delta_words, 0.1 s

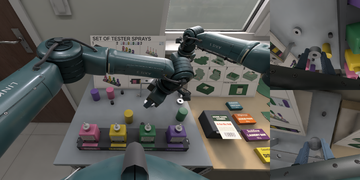R 218 380 529, -7 98 19, 92 -1 38, 33. L 59 389 323, -34 92 21, -51 1 -86, 33. Base. Head 0 45. Camera 507, 0 70 71, 100 0 0

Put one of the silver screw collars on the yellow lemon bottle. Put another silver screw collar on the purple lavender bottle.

R left 9 up 25 near 36 tipnear 1 ccw 17 close 33 L left 25 up 15 near 23 ccw 22 close 33 B500500500
